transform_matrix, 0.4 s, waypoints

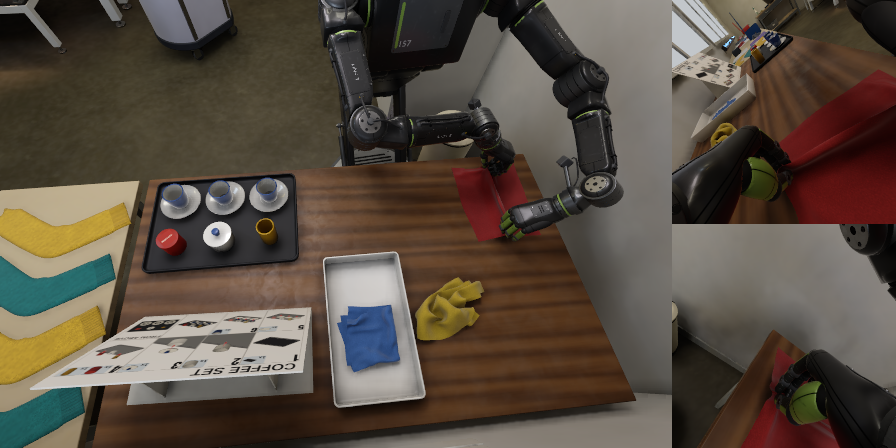R 358 205 34, 0 2 -100, 12 99 2, 0, tips 16 42 123, 21 56 125, 4 52 124, -13 51 122, -28 52 109. L 570 177 35, -1 0 -100, 6 100 0, 0, tips 15 -42 123, 20 -54 125, 4 -52 124, -12 -49 122, -27 -51 110. Base. Camera 850 -374 802, -44 9 -90, 18 98 1
right matrix: -0.993 0.120 0.004 0.358 0.120 0.993 0.019 0.205 -0.002 0.020 -1.000 0.034; gripper: 0.000; thumb: 0.016 0.042 0.123; index: 0.021 0.056 0.125; middle: 0.004 0.052 0.124; ring: -0.013 0.051 0.122; little: -0.028 0.052 0.109
left matrix: -0.998 0.059 -0.008 0.570 0.059 0.998 -0.001 0.177 0.008 -0.002 -1.000 0.035; gripper: 0.000; thumb: 0.015 -0.042 0.123; index: 0.020 -0.054 0.125; middle: 0.004 -0.052 0.124; ring: -0.012 -0.049 0.122; little: -0.027 -0.051 0.110
base: 0.000 0.000 0.000

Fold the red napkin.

right matrix: -0.993 0.120 0.002 0.357 0.120 0.993 0.019 0.205 0.000 0.019 -1.000 0.059; thumb: 0.017 0.057 0.117; index: 0.020 0.046 0.121; middle: 0.004 0.049 0.123; ring: -0.013 0.050 0.122; little: -0.028 0.051 0.109
left matrix: -0.998 0.058 -0.010 0.570 0.058 0.998 -0.002 0.178 0.009 -0.002 -1.000 0.060; thumb: 0.017 -0.057 0.116; index: 0.020 -0.045 0.121; middle: 0.004 -0.050 0.122; ring: -0.012 -0.050 0.122
